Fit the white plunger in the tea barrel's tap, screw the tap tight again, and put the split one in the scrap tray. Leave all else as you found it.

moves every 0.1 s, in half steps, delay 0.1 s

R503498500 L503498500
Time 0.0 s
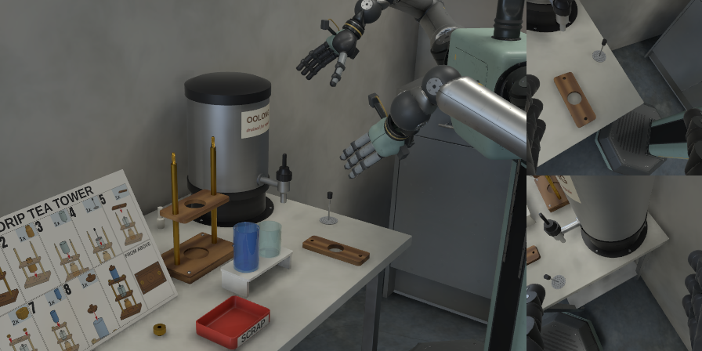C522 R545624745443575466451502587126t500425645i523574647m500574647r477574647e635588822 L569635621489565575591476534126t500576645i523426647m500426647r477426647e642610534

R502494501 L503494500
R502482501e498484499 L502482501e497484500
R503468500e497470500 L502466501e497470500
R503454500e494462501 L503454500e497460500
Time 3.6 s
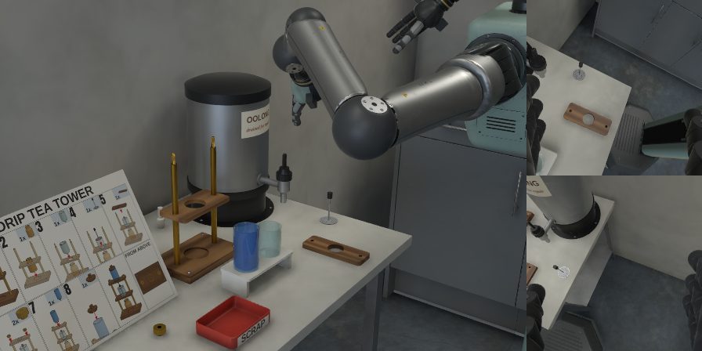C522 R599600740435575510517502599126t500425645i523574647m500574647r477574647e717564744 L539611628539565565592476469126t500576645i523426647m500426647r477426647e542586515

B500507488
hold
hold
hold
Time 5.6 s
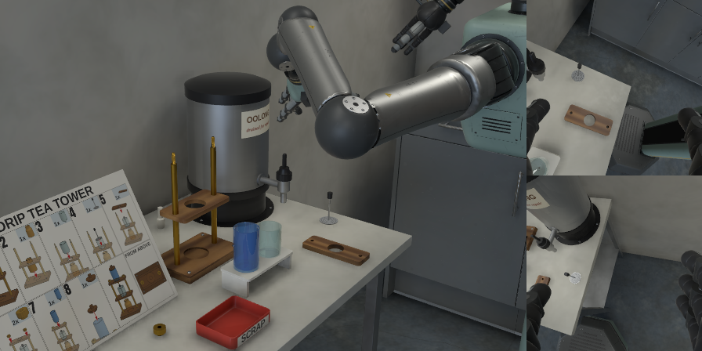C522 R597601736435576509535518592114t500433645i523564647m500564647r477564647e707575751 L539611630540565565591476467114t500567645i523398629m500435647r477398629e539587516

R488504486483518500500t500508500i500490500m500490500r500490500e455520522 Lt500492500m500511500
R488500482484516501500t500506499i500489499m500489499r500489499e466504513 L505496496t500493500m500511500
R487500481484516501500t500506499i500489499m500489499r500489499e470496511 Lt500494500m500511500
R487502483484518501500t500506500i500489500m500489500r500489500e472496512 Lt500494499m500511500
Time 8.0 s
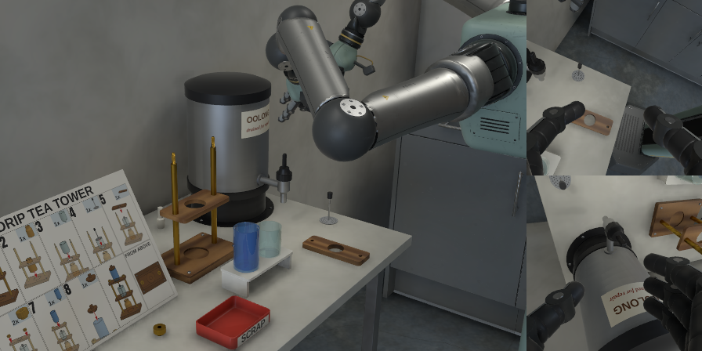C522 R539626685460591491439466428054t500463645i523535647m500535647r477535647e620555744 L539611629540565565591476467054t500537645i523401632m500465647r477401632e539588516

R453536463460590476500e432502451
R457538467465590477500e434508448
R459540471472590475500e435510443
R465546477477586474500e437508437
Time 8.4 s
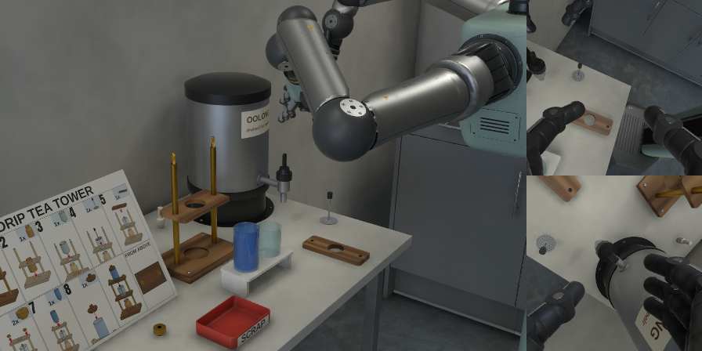C522 R529635678472596491404471493054t500463645i523535647m500535647r477535647e605556732 L539611629540565565591476467054t500537645i523401632m500465647r477401632e539588516

R467548481484584474500
R474550488490578473500e440520430
R481550496497570473500e447516427
R486544502502558477500e455522433
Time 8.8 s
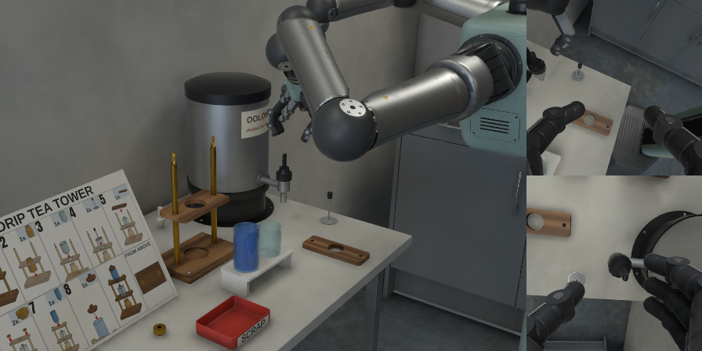C522 R523646675489599496414493551054t500463645i523535647m500535647r477535647e593559717 L539611629540565565591476467054t500537645i523401632m500465647r477401632e539587517

R493538503503544482500e461540445
R496528505504530488500e470546459
R499518504503518492500e477536466
R503508502502510497500e488520482
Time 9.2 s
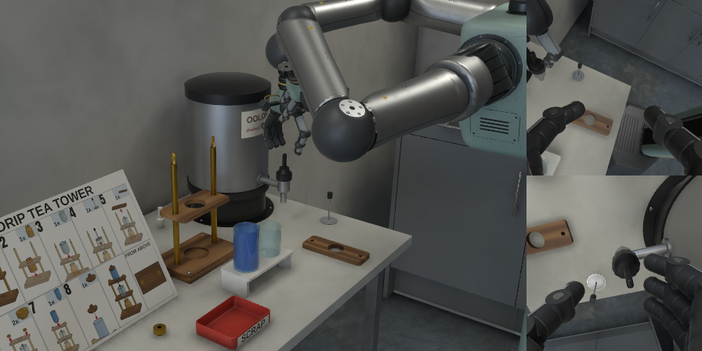C522 R521653676500600499429500570054t500463645i523535647m500535647r477535647e587567708 L539611629540565565591476467054t500537645i523401632m500465647r477401632e539588517

hold
hold
hold
hold
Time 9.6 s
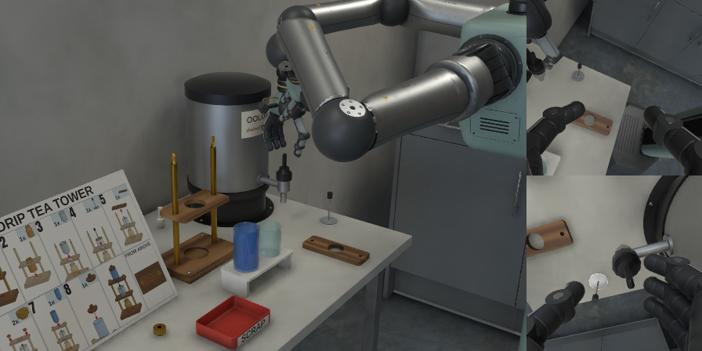C522 R521653676500600500430500572054t500463645i523535647m500535647r477535647e586568708 L539611629540565565591476467054t500537645i523401632m500465647r477401632e539588517

hold
R504498501
R506496502
hold
R504498501
hold
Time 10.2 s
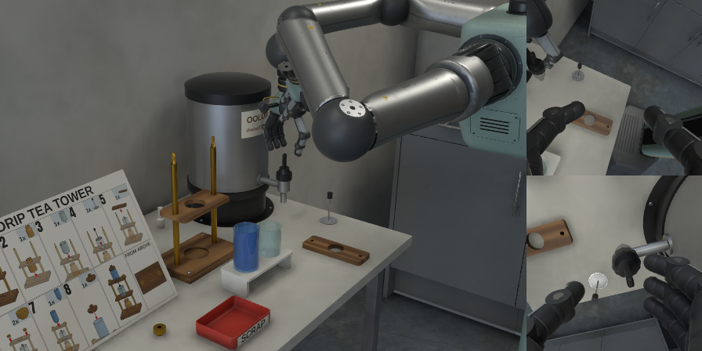C522 R522653676500600500430500572054t500463645i523535647m500535647r477535647e587568708 L539611629540565565591476467054t500537645i523401632m500465647r477401632e539588517

hold
R504510505
R503530512
R503550520e497520500
R502562521
R500562517500500500500
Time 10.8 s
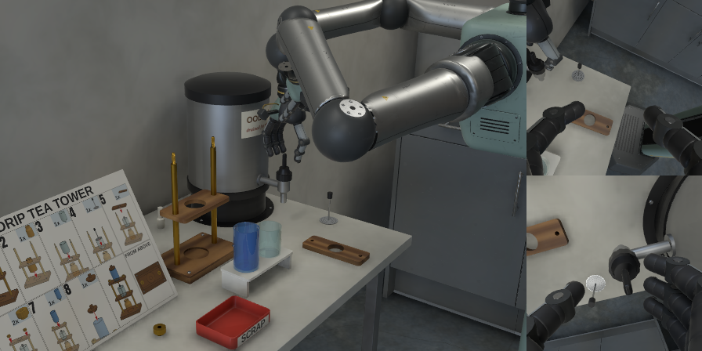C522 R522661679500600500430500572054t500463645i523535647m500535647r477535647e587572709 L539611629540565565591476467054t500537645i523401632m500465647r477401632e539588517

R500552510
R501540506
R502530501
R502518501
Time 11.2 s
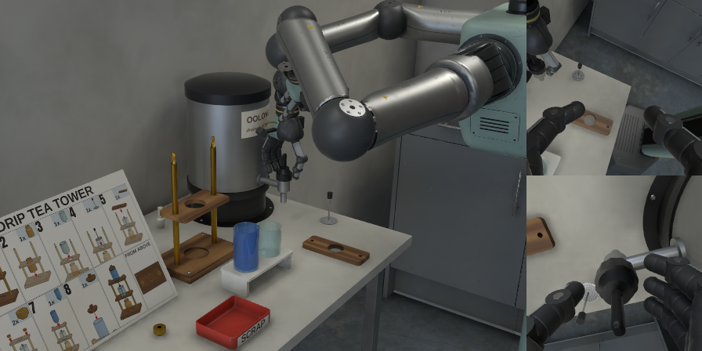C522 R521672680500600500430500572054t500463645i523535647m500535647r477535647e586579709 L539611629540565565591476467054t500537645i523401632m500465647r477401632e539588516

hold
hold
Ri500499500m500499500r500499500
Rt500504500i500496500m500496500r500496500
R504496498t500507500i500492500m500492500r500492500
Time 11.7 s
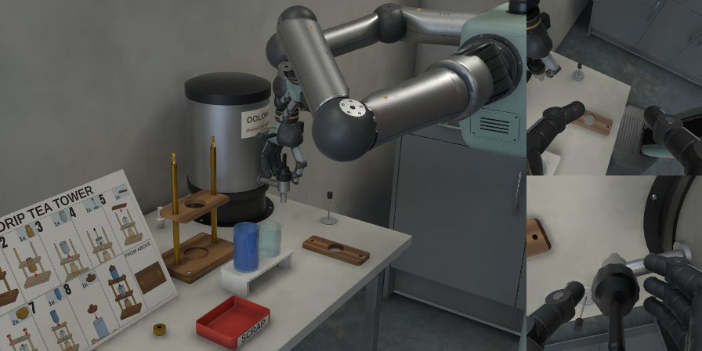C522 R521674680500600500430500572053t500463645i523534647m500534647r477534647e586579708 L539611629540565565591476467054t500537645i523401632m500465647r477401632e539588516

Rt500510500i500490500m500490500r500490500
R504496498t500512500i500489500m500489500r500489500
R504496498t500504499i500498499m500498499r500498499
R505496496t500509497i500498498m500495498r500498498
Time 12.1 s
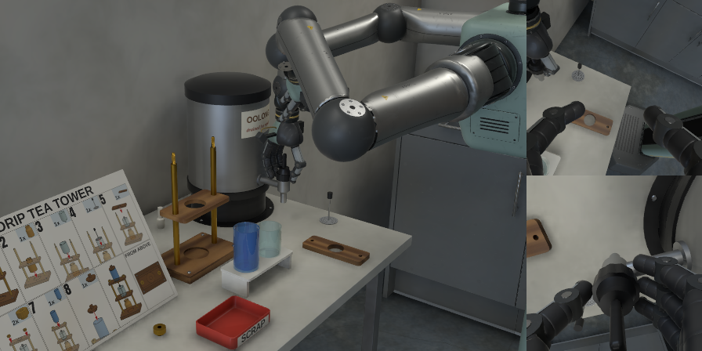C522 R521674680500600500430500572038t500473645i523524647m500529648r477524647e586579708 L539611629540565565591476467054t500537645i523401632m500465647r477401632e539588517

Rt500515494i500495497m500490496r500495497
R506496499500496500500t500516494i500493498m500487496r500493498
R504496501500478500500t500517494i500491498m500482496r500491498
R503496502500454500500i500492499m500480495r500493499
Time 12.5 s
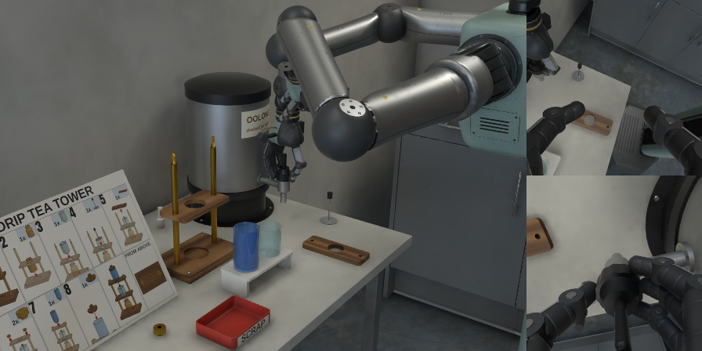C522 R521674680500600500425500567036t500477643i523521645m500531647r477519644e586579708 L539611629540565565591476467054t500537645i523401632m500465647r477401632e539588516

R505496504500424500500t500517494m500479495e497478493
R505496504500402500500m500479495
R505496504502394501500t500518494i500494498m500478495
R504496505502394501500r500495499e498470489
